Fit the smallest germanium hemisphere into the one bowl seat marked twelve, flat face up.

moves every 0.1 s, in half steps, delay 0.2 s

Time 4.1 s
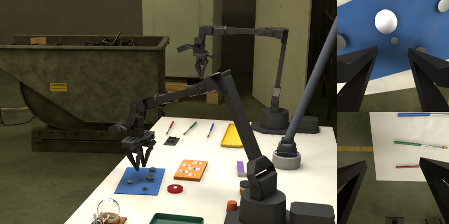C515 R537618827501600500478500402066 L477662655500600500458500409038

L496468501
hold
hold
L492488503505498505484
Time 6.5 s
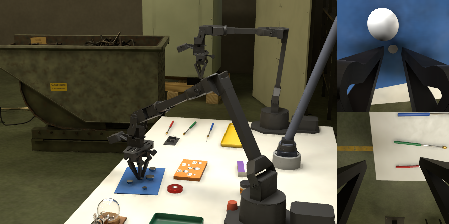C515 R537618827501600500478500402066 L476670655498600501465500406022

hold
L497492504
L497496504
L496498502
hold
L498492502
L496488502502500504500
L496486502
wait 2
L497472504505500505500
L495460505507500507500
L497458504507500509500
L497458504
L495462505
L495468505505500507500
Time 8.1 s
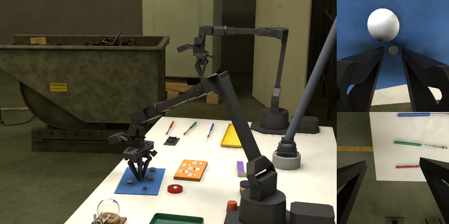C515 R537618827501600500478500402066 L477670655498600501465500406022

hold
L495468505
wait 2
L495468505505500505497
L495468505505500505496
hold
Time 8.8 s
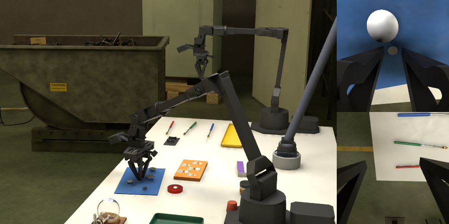C515 R537618827501600500478500402066 L477670655497600501465500406022

L495468505505500505497
hold
L495468505505500505497
hold
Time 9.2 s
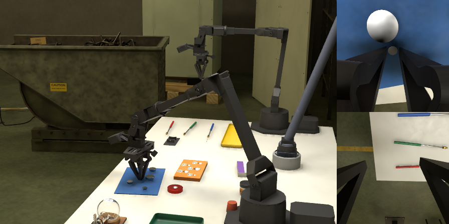C515 R537618827501600500478500402066 L477670655497600501465500406015

L495468505505500505497
hold
hold
hold
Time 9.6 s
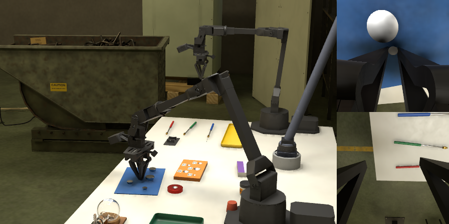C515 R537618827501600500478500402066 L477670655497600501465500406012

L495468505505500505496
L495468505505500505509
hold
hold
hold
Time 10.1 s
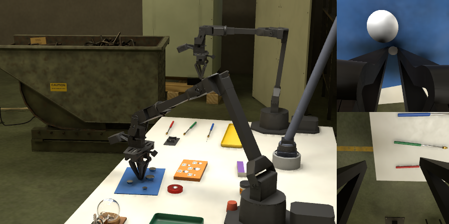C515 R537618827501600500478500402066 L477670655497600501465500406011

hold
L491446509507500507500
L494422513509502509500
L516400512507512507500
L542384513507522507500
L577384518507532505500
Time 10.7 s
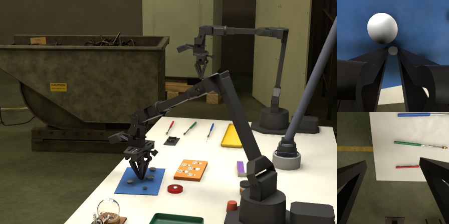C515 R537618827501600500478500402066 L477669654498600501465500406012

L609400520506536503500
L628420524508538503500
L639438526508538503500
L636452525508536503500
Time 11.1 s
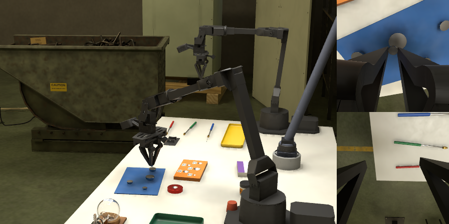C515 R537618827501600500478500402066 L486658656498600502453500412012

L630462526508536503500
L616474521508536503500
L601488519508538503500
L578512514506538501500
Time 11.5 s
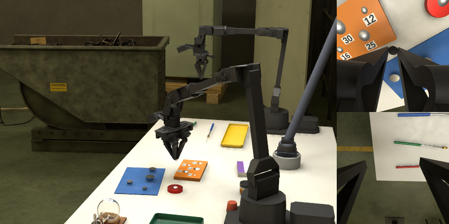C515 R537618827501600500478500402066 L509654659500600503435502424012

L558532509504536498500
L533532506504536498500
L516526502504532498500
L506516501502524500500
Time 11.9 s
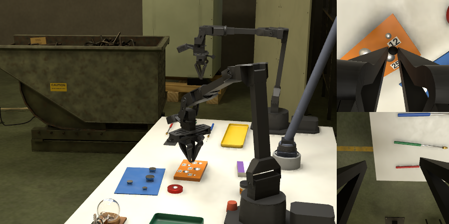C515 R537618827501600500478500402066 L520657661502600503423503436012

L502504504
L501498504502506502500
hold
hold
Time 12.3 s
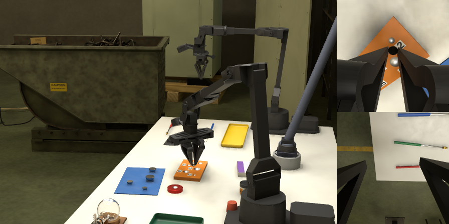C515 R537618827501600500478500402066 L522660661503600504415505448012

L504508501
L506520501
L506530501500500500500
L506536501
L504534501500498502500
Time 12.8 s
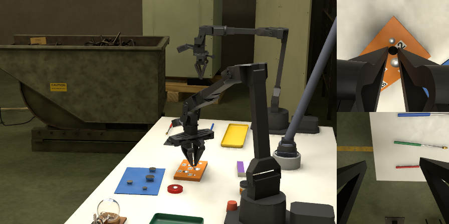C515 R537618827501600500478500402066 L522662661502600505414504449012

L504528501
L504522501
L502514502
L500504502
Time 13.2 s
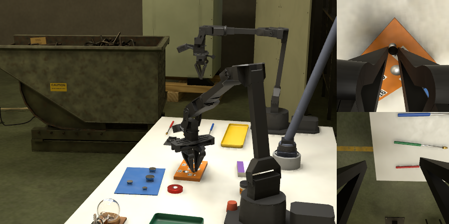C515 R537618827501600500478500402066 L522667662502600504415504448012

L498496502502500502500
L496494502
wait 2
L500502502502502500500
L502508502500502500500
L502512502
hold
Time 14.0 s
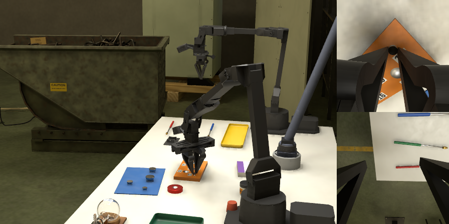C515 R537618827501600500478500402066 L522668662502600504415504448012

hold
L500500500502500502500
hold
hold
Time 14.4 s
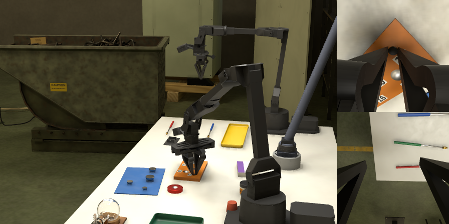C515 R537618827501600500478500402066 L522669662502600504414504448012

L500498500502500502510
L500496500
L498494500
L496490499
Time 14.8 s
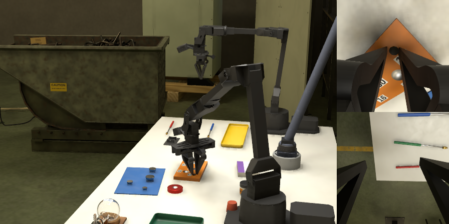C515 R537618827501600500478500402066 L523669662502600505414504448014

L492474503501500506500
L489458507503500510500
L489452509502500512500
L490448517
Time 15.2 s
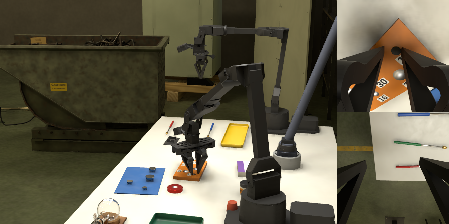C515 R537618827501600500478500402066 L523669662502600505414504449021

L492454517
L494464513
L494468513507500505500
hold
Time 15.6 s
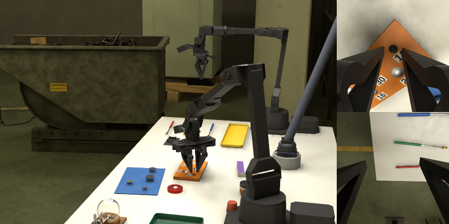C515 R537618827501600500478500402066 L522667661499600501414500448022

hold
hold
L496470513509500505487
hold
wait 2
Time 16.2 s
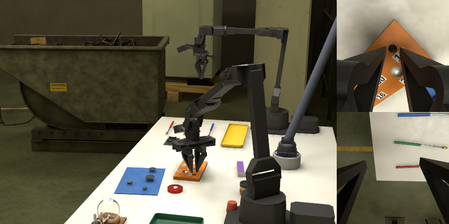C515 R537618827501600500478500402066 L522667661499600501414500448013

L496474513
L499492506504500503500
L502510502502502502500
L504516499500502500500
L504518498
L504514499
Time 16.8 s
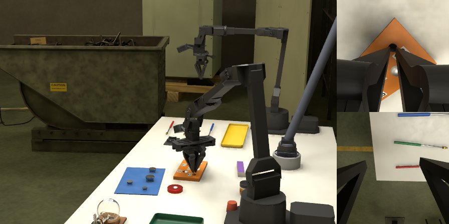C515 R537618827501600500478500402066 L522667662498600502414500448007

L502508502
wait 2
L499478508504500501500
L496448515509500505538
L498416514
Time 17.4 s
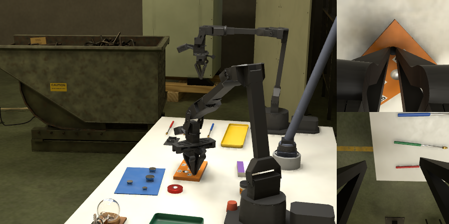C515 R537618827501600500478500402066 L522669661499600501414500448007

L498388514
L499376508
L502382498
L503400496
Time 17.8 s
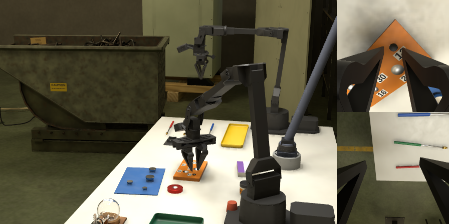C515 R537618827501600500478500402066 L523663661499600501414499448027

L503418496
L500438500
hold
hold
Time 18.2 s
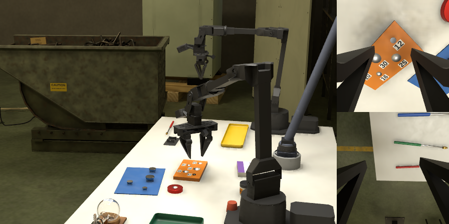C515 R537618827501600500478500402066 L524652660499600501414499448045

L497466508
hold
hold
hold
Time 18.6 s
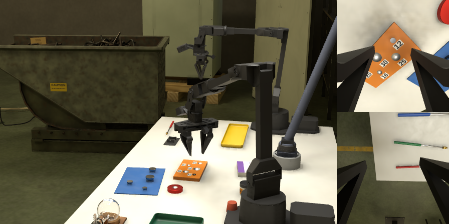C515 R537618827501600500478500402066 L524650659499600501414499448045

hold
hold
hold
hold
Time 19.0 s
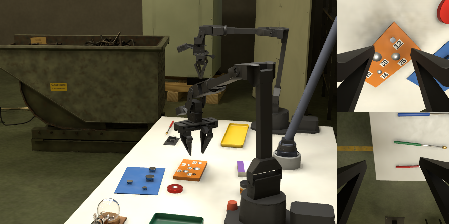C515 R537618827501600500478500402066 L524650659499600501414499448045

hold
hold
hold
hold
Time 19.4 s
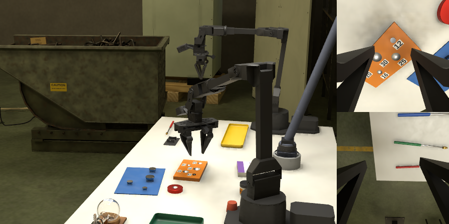C515 R537618827501600500478500402066 L524650659499600501414499448045

done
